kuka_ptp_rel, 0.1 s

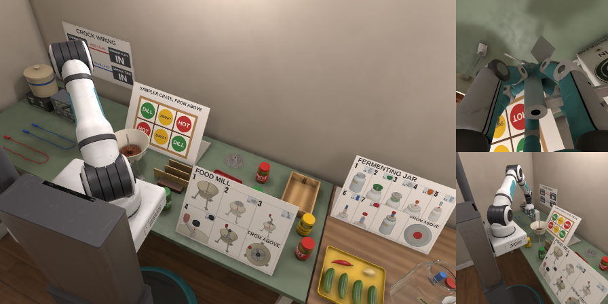R joints -46 53 79 -2 47 50, 505 458 958, 2 -1 -100, 100 -4 2, 16, tips 0 -15 146, 15 -5 146, 10 14 147, -10 14 147, -15 -4 146. Torso joints 806. Base. Camera -347 -399 1924, 69 16 -71, 32 -94 10

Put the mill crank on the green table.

PTP_REL {A1 -0.25, A2 2.73, A3 -0.63, A4 -1.09, A5 -2.59, A6 1.12}
GRIP(1.9)
